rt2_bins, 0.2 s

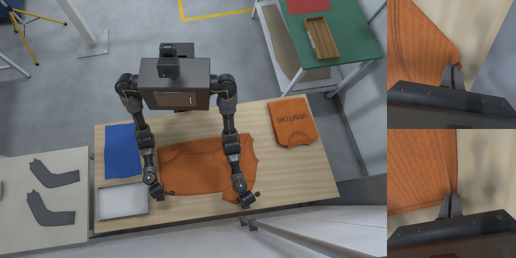R 584 -121 15, 0 0 -100, 99 16 0, 4. L 613 401 14, 1 0 -100, 99 16 1, 4. Base. Camera 660 162 1590, -32 -6 -95, -3 100 -5

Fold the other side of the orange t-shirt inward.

0 128 127 129 128 128 128 255 127 128 130 128 128 128 255 128 128 128
